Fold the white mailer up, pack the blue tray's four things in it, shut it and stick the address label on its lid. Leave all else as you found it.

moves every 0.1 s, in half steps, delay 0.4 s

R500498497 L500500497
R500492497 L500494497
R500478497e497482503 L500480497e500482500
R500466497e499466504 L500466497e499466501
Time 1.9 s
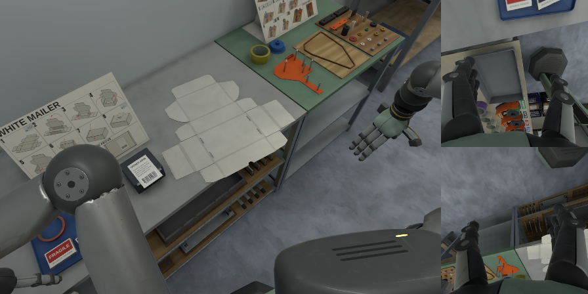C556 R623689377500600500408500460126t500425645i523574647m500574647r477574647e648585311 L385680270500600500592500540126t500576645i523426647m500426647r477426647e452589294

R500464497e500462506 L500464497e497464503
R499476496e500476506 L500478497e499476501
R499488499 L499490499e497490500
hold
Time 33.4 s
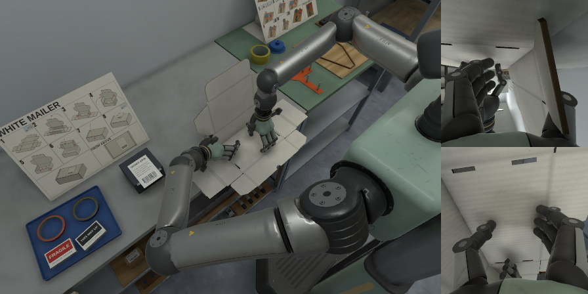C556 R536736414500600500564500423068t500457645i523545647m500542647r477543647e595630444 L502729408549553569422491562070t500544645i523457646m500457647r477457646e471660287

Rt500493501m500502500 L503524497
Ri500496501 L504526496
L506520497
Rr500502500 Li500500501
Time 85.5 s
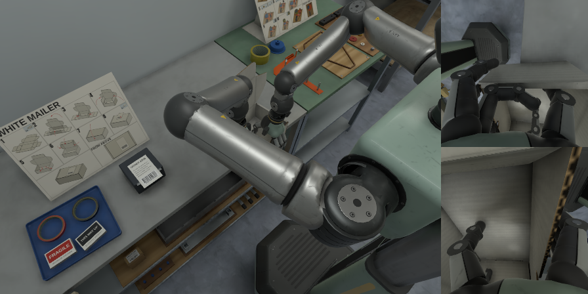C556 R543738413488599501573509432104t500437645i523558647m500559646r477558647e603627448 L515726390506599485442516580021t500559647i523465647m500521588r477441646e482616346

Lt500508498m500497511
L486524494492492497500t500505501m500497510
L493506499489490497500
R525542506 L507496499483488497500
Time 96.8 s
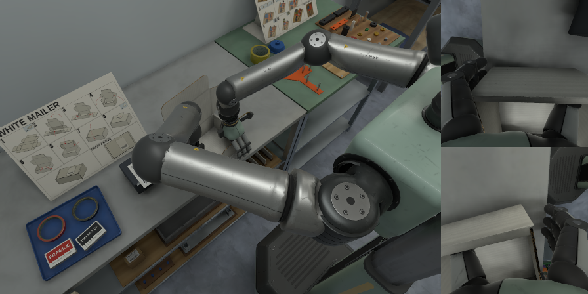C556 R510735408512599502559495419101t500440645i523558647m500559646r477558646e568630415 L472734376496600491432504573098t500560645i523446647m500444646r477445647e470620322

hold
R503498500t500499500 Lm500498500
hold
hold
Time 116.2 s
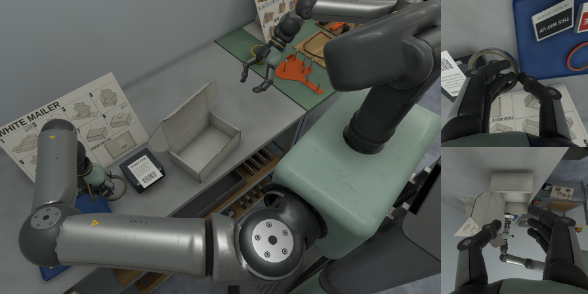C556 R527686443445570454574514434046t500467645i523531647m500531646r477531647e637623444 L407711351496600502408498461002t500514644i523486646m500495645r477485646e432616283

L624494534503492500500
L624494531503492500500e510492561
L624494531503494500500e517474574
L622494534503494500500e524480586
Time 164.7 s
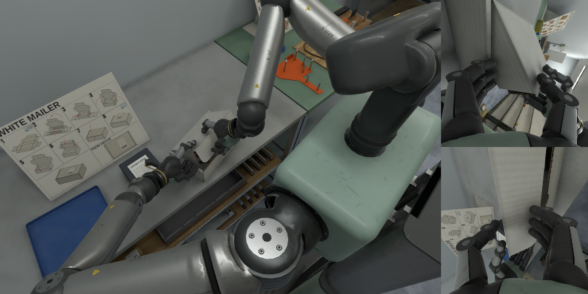C556 R489702393451580535565560454050t500465645i523534647m500533647r477533647e538594420 L472708379551543575518410539075t500550645i523459646m500457646r477456647e434633262

R511524494513500518500i500499500 Li500478498m500483499r500489499
R513522493 L503518500i500477498r500489499
R513520493500500500500 Li500476498m500482499r500488499
R508512494497500497500 Li500476497m500482498
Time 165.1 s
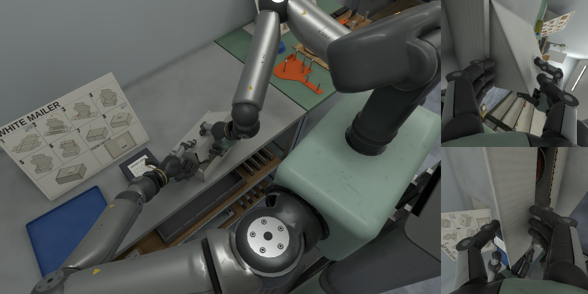C556 R488707393447576538562565456050t500465645i523534647m500533646r477533647e534599418 L472708379551543575518410540077t500550645i523457647m500456647r477454647e434633261

Rt500502500m500500501 Li500475497m500482498
Rt500506499i500498499m500499500r500497499 Li500475497m500482498
Rt500508499i500497499m500498500 Li500475496m500482497
R501500501500500497500t500506499i500498500r500498500 Lt500497500i500490499m500492499r500496500
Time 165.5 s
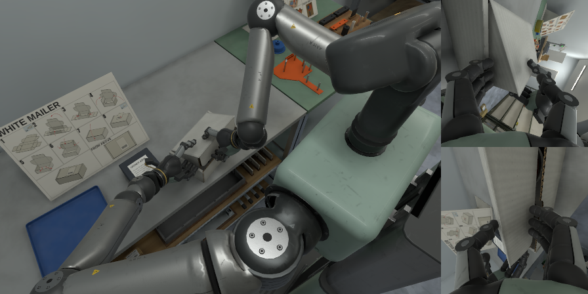C556 R490711392445574539560567457053t500462645i523534647m500533646r477533647e530603414 L472707379551543575518410539078t500550645i523456647m500454647r477452647e434632262

R507502499493500490500t500502500i500500501m500499500r500499500 Lt500494500i500502500m500502500r500504500
R513504496487500482500t500499500i500501500m500501500r500501500 Lt500491500i500507500m500507500r500508500
R516504496482500476500t500499500i500501500r500501500 Lt500489500i500508500m500508500r500509500
R514504494480498475500i500501500e542488542 L503506500t500491500i500508501m500508501r500509501
R514512494484498479500m500501500 L493492487t500490500i500509501m500509501r500509501
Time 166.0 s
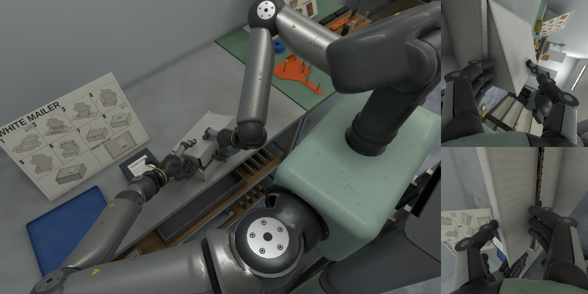C556 R490711392446575538562566457053t500462645i523533647m500533646r477533647e531603416 L472707379551543574518410540076t500549645i523457646m500455646r477453646e434633262

R513520490492500489500 L480476466t500489500i500509500m500510500r500511500
R511528492501500501500 L468464445t500488500i500505500m500506500r500511500
R510534493508500511500t500503500 L460460432500496500500t500495500i500504500m500506500r500506500
R508536497510500516500 L455470429499472501500t500495500r500504500
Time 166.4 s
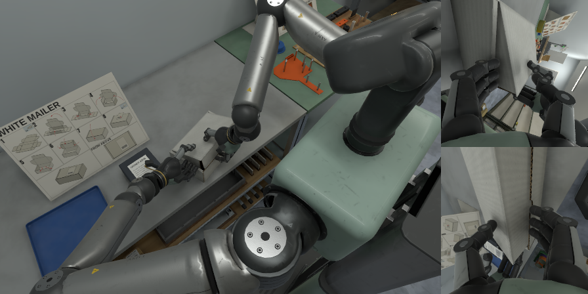C556 R493713391460587528572549450057t500459645i523534647m500534646r477534647e539601424 L472710378551543574517410541054t500538645i523469647m500466647r477465647e434633260

R507534499510500516500t500504500 L451482433496448504500t500497499m500502499
R507520499507500510500 L452486438496438507500t500493498i500504499m500503499r500504499
R506504500t500505500 L451486439496434507500t500499500i500501500m500501500r500501500
R506472503 L451488439494434506500t500497500i500502500m500502500r500502500
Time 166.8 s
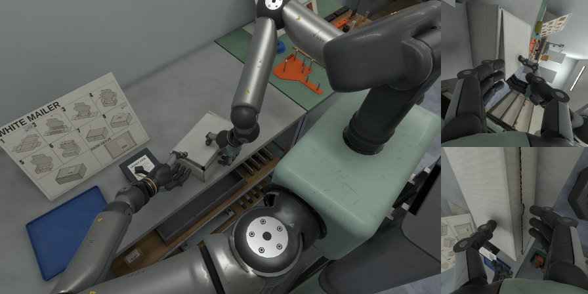C556 R494719389458586530570551451058t500458645i523534647m500534646r477534647e534607421 L463702366548543576516410541036t500528645i523476647m500475647r477475647e440629242

R503446511497500497500 L448488439494434506500t500501500i500499500m500499500r500499500
R496444538492500489500t500501500i500502500m500502500r500502500 L449488441496436507500
R487456566486500480500e593450574 L455490446496440504500t500501500m500499500
R479462586482500476500 L472494469497460503500
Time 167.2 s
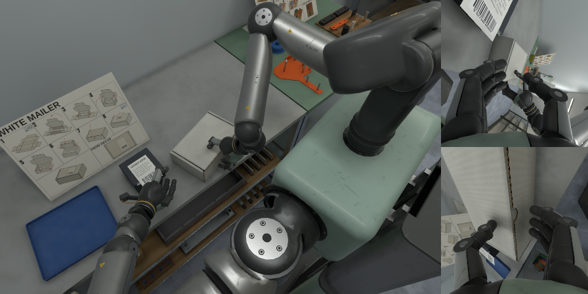C556 R495722389453582533567557453056t500460645i523534647m500534646r477534647e532608419 L451700352506547588498412548029t500524644i523478646m500478646r477478647e455629220

R476466592480500475500 L490498490
R476470592480500475500
R477470590482498476500
R479470589482498476500
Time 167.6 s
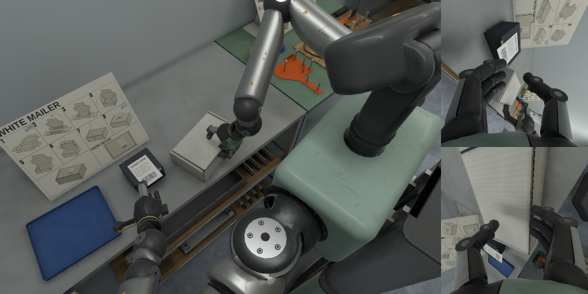C556 R493711399463589527573546449055t500463645i523536647m500535646r477535647e549598432 L440698339466550580480413546030t500525644i523477646m500477646r477477647e463628213

R479470592482500473500e493492493
R480472593482500473500e469494480 L504498501
R480474585484500476500e458508477
R489484551490500484500e469516486
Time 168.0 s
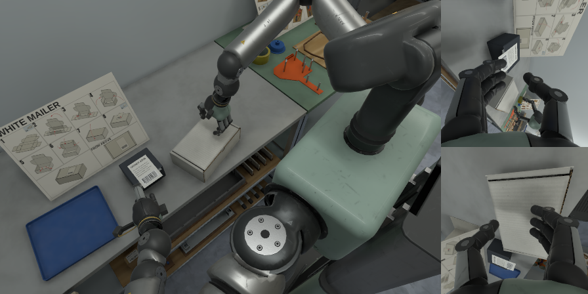C556 R488704420481597514580523444056t500463645i523536647m500536646r477536646e560596438 L438698339464550579479413545030t500525644i523477646m500477646r477477647e463628213

R499494516
hold
hold
hold
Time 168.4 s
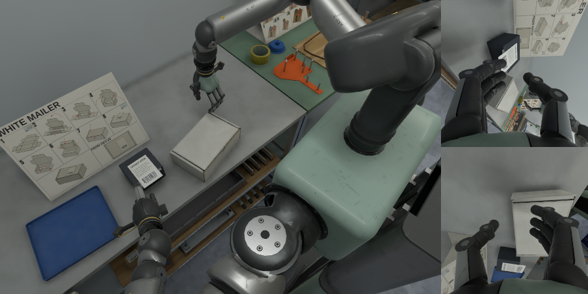C556 R484699438500600501582501443056t500463645i523536647m500536646r477536646e553596434 L439698339464550579479413545030t500525644i523477646m500477646r477477647e463628213

hold
L503498500
R504500501 L506498500
hold
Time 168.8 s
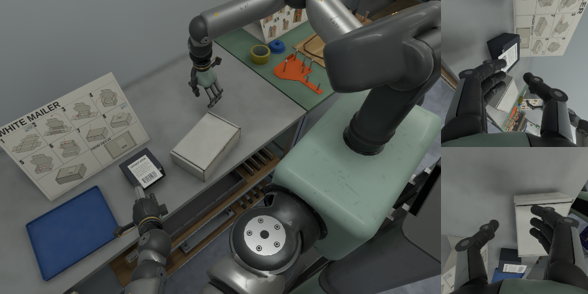C556 R484698439501600500582500443056t500463645i523536647m500536646r477536646e553596434 L439698339464550579479413545030t500525644i523477646m500477646r477477647e463628213

R504498501
hold
hold
B496501500
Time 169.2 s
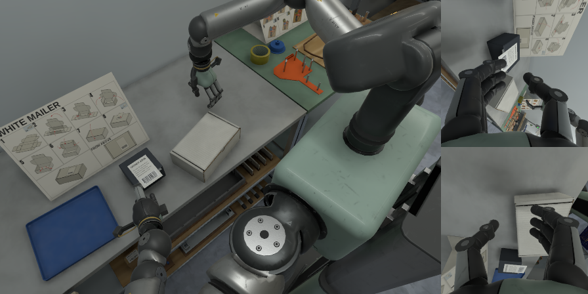C556 R484699439501600500582500443056t500463645i523536647m500536646r477536646e553597434 L439698339464550579479413545030t500525644i523477646m500477646r477477647e463628213

B484504500
B469507500
B457509500
B451510500
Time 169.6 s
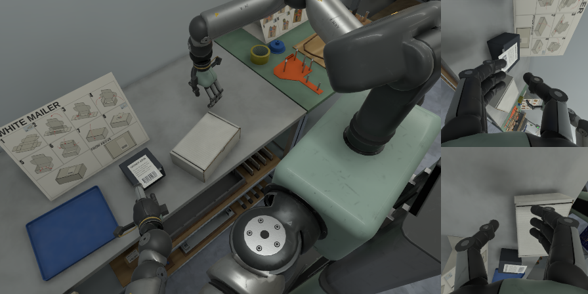C556 R484699439501600500582500443056t500463645i523536647m500536646r477536646e554596434 L439698339464550579479413545030t500525644i523477646m500477646r477477647e463628212

B454510500
B465508500
B480504500
hold
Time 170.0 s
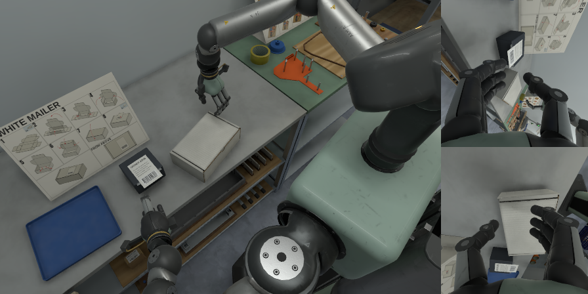C556 R494698424500600500582500443056t500463645i523536647m500536646r477536646e564596420 L450698324464550579479413545030t500525644i523477646m500477646r477477647e474628197

hold
hold
hold
hold
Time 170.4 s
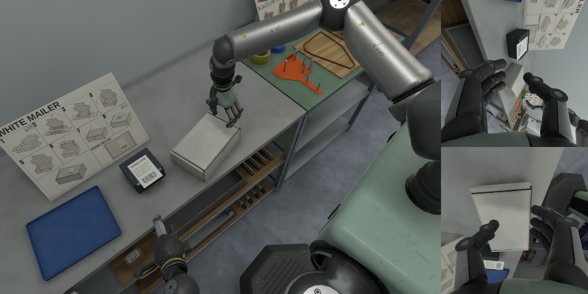C556 R500698415500600501582500443056t500463645i523536647m500536646r477536646e569597411 L455698315464549579479413545030t500525644i523477646m500477646r477477647e479628190

hold
hold
hold
hold
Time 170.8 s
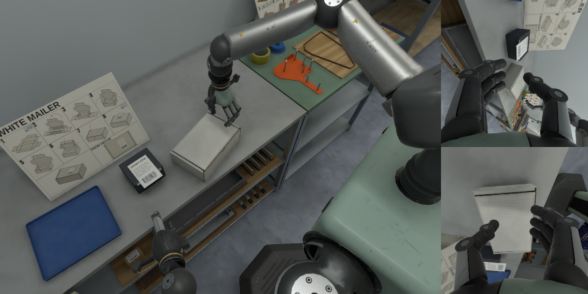C556 R499698416501600500582500443056t500463645i523536647m500536646r477536646e569596412 L455698316464550579479413545030t500525644i523477646m500477646r477477647e479628190

hold
L496498547513496507500
L489504596525492514500e394542617
L484522612528490514500e395574647
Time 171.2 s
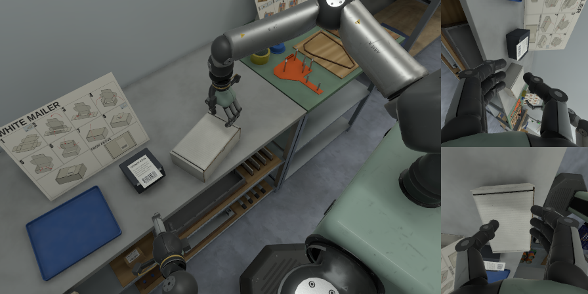C556 R499699416501600500582500443056t500463645i523536647m500536646r477536646e569597411 L455698316464550579479413545030t500525644i523477646m500477646r477477647e479628190

L487538609528488514500
L489548605527490516500
L493552592523492514500
L500534557514494509500
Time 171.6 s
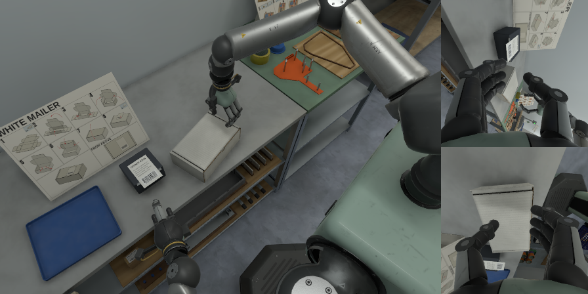C556 R500699416501600500582500443056t500463645i523536647m500536646r477536646e569597411 L452700332457535583484406531030t500525644i523477646m500477646r477477647e462636210

L503510517
hold
hold
L492522508
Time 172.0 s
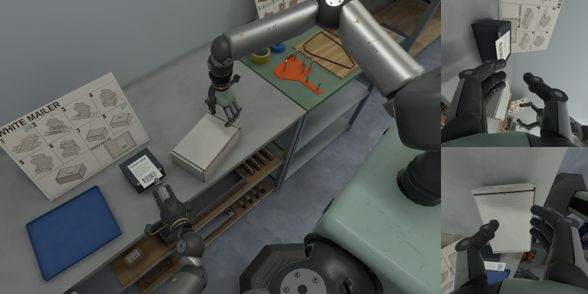C556 R499699416501600500582500443056t500463645i523536647m500536646r477536646e569596412 L449709351450518585491402515030t500525644i523477646m500477646r477477647e456655235

L480544517
L477550520e500518534
L477540520e499512533
L479526521
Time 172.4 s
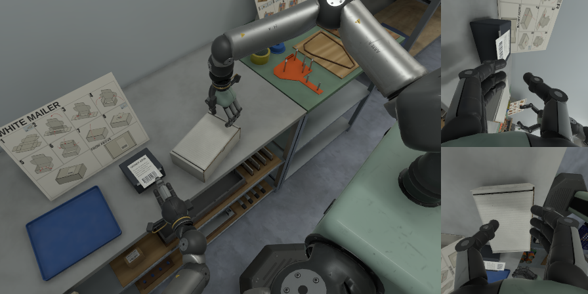C556 R500698416500600500582500443056t500463645i523536647m500536646r477536646e569596411 L448711352450517585491402515030t500525644i523477646m500477646r477477647e456656237

L482512521500500500500
L483504523
L486500523
L491498514
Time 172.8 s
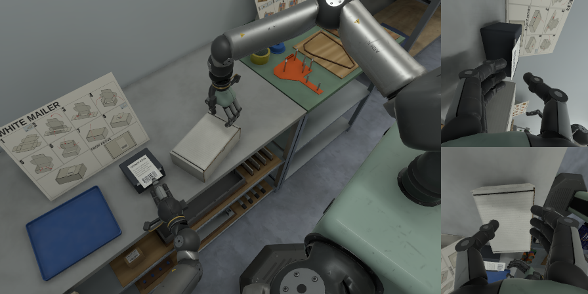C556 R500699416501600500582500443056t500463645i523536647m500536646r477536646e569596412 L443720357450517585491401515030t500525644i523477646m500477646r477477647e456660243

hold
hold
hold
hold
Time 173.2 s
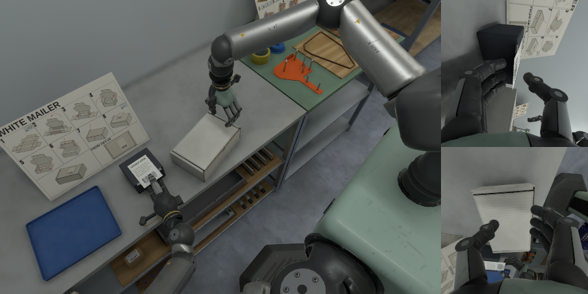C556 R500699416501600500582500443056t500463645i523536647m500536646r477536646e569596412 L439721361450517585491401515030t500525644i523477646m500477646r477477647e456660246

hold
hold
L504496499
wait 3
Lt500498500i500503500m500503500r500503500
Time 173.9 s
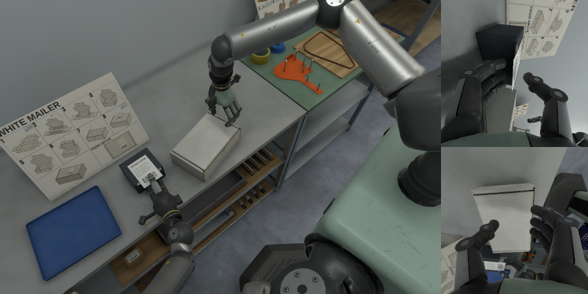C556 R500699416501600500582500443056t500463645i523536647m500536646r477536646e569596412 L439721361450517585491402515030t500525644i523477646m500477646r477477647e456660246

Lt500496500i500505500m500504500r500505500
Lm500504500
Lt500496500i500505500m500504500r500505500
Lt500496500i500505500m500504500r500505500
Li500505500m500504500r500505500
Lt500496500i500505500m500504500r500505500
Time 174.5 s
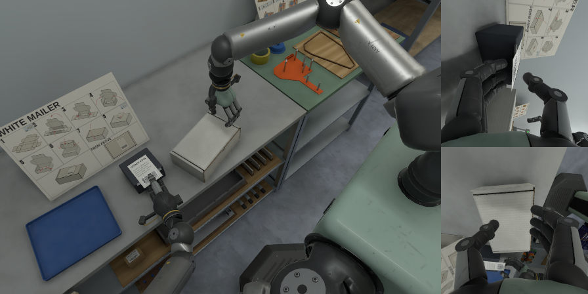C556 R500699416501600500582500443056t500463645i523536647m500536646r477536646e569596411 L439721361450517585491402515025t500523644i523480646m500480646r477480647e456660246

Li500505500m500504500r500505500
Lt500496500i500505500m500504500r500505500
Lt500496500i500505500m500504500r500505500
Li500505500m500504500r500505500
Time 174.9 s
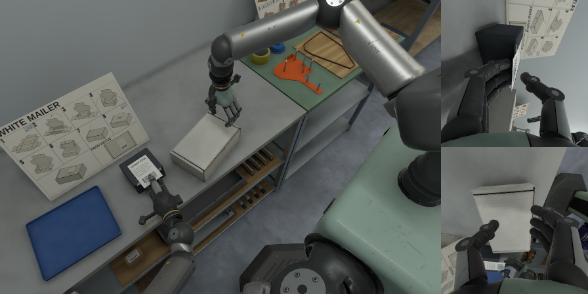C556 R500699416501600500582500443056t500463645i523536647m500536646r477536646e569596411 L439721361450517585491402515017t500519644i523486646m500484646r477486647e456660246

Lt500496500i500505500m500505500r500505500
Lt500496501m500505500r500504500
Lm500505500
Lt500496500m500504500
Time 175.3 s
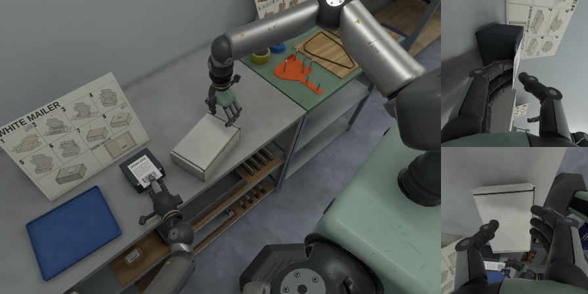C556 R500699416501600500582500443056t500463645i523536647m500536646r477536646e569596411 L439721361450517585491402515008t500515644i523492647m500489646r477491647e456660246

Lt500495500
Lt500498499i500501500m500501500r500501500
Lt500495498i500503499m500503499r500503499
Lt500493496i500504498m500505497r500504498
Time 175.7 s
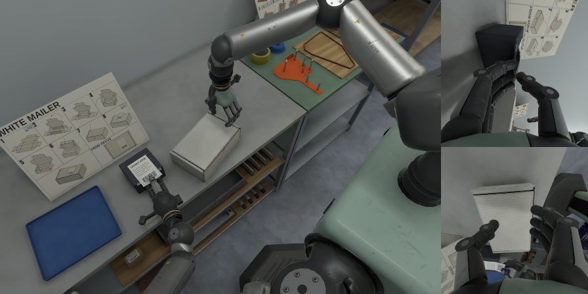C556 R500699416501600500582500443056t500463645i523536647m500536646r477536646e569596412 L439721361450517585491402515000t500511645i523495647m500494647r477495647e456660246

Lt500492496r500504498
R499498504 L501490499i500503499m500506498r500504499
R494498511 L504474496m500507497
R490498518 L507464493
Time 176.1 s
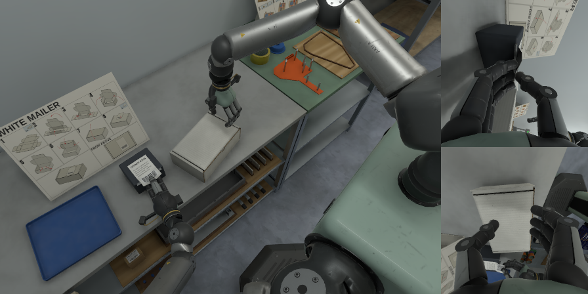C556 R500699416501600500582500443056t500463645i523536647m500536646r477536646e569596411 L439721361450517585491402515000t500510645i523497646m500494647r477497646e456660246

R489498520 L507460493t500495498m500509496
R489498520e484520496 L506458494
R487498521e483526497 L507460496
R489498520 L517446506
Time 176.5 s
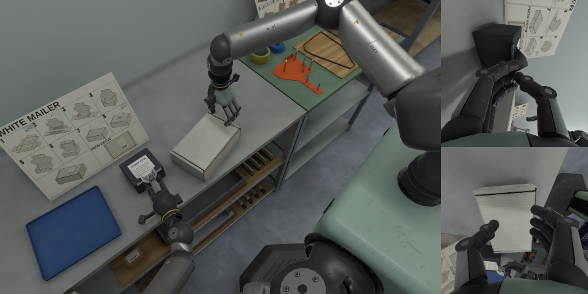C556 R499699418501600500582500443056t500463645i523536647m500536646r477536646e569597411 L439718361450517585491402515000t500507644i523500645m500493647r477501645e455659245

R489500520 L537410526499496499500e487468507
R490498521 L549386538497494494500e484464521
R491498523 L554382542497494494500e484466530
R490500521 L558386544496492496500e486472545
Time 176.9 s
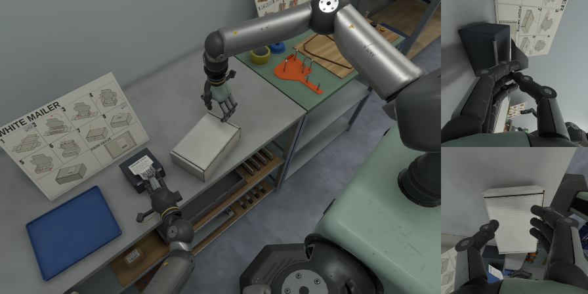C556 R495698423501600500582499443056t500463645i523536647m500536646r477536646e565601410 L441709359450518585491402515000t500507644i523501645m500493647r477501645e454653240

R489500520 L565388548496492496500e486476568
R489498520 L571418554496490496500e493484598
R490498518 L578466561496488493500e504492646
R491500517 L582506565494488492500e515456685
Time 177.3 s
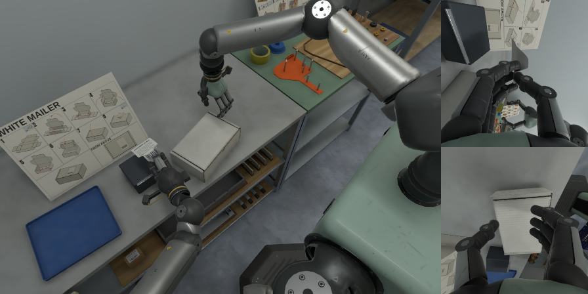C556 R492698427501600500582499443056t500463645i523536647m500536646r477536646e561602407 L450685368447521582487402516000t500507644i523501645m500493647r477501645e451646246

R493500518 L578538561494488494500e535416691
R491498517 L575558555496488496500e554438664
R491498517 L576576554496490496500e565508627
R489496517e469534477 L579584554496490493500t500496499m500510496e571568596
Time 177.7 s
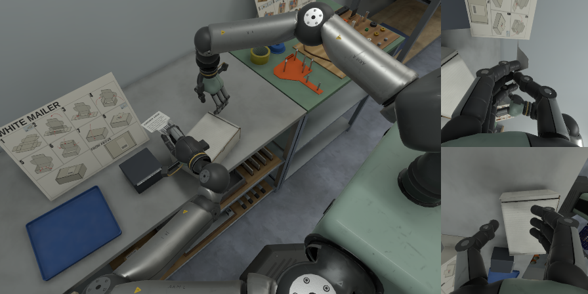C556 R489698431501600500582499443056t500463645i523536647m500536646r477536646e557605405 L466672380442527577480404518000t500507644i523501645m500493647r477502645e451640276

R489500517 L582590557496490493500
R489500517 L579588557496492493500
R492496511 L559564540
L525526511499498499500
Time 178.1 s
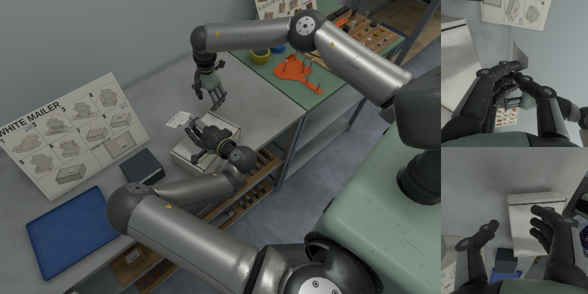C556 R486698436500600500582500443056t500463645i523536647m500536646r477536646e552609401 L482686394437531572476405520000t500507644i523501645m500493647r477502645e465635308

L504500499
L501496496
hold
hold
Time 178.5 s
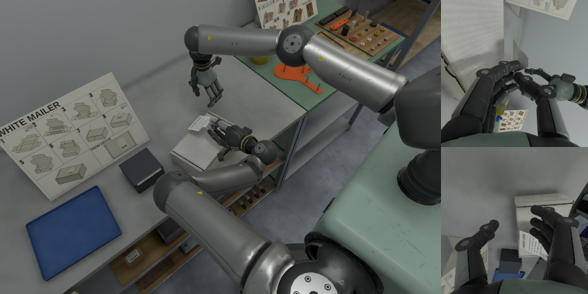C556 R483698440500600500582500443056t500463645i523536647m500536646r477536646e547613396 L495702404435535567471407520000t500507644i523501645m500494647r477502645e476649317

hold
R507498493 L501498496
R508498492 Li500501500m500511495
hold
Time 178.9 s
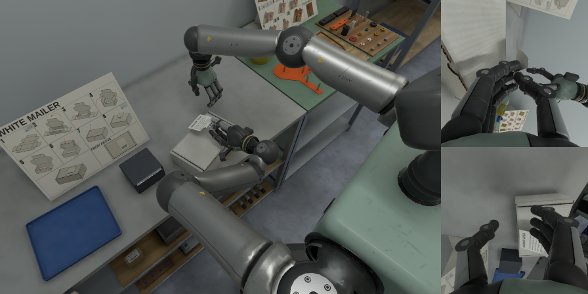C556 R484698439500600500582500443056t500463645i523536647m500536646r477536646e547613396 L495702404435535567471407521000t500507644i523501645m500494647r477502645e476649316

hold
hold
R489504472 L504512487
R475508446 L507526476
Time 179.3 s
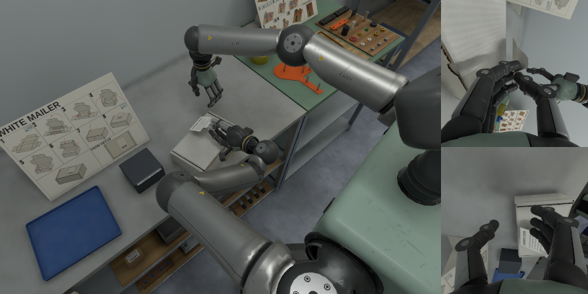C556 R484698439500600500582500443056t500463645i523536647m500536646r477536646e548612397 L495702404435535567471407521000t500507644i523501645m500494647r477502645e476649316

R468510436501500501500 L506532480
R468508439 L503530492
R469510438 L504520496
R470514442 L503506497
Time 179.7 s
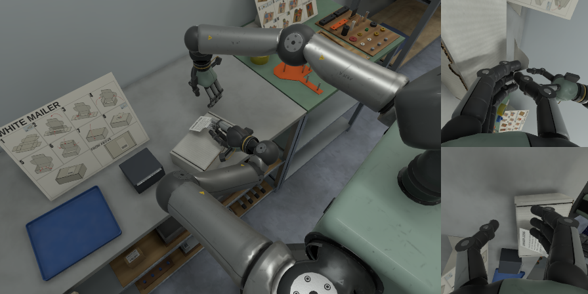C556 R482699435500600500582500443056t500463645i523536647m500536646r477536646e547613395 L495704402435535567471407521000t500507644i523501645m500494647r477502645e476648317

R486528463500502503500
R500546483501500504500
R510552496
R510550496501500501500
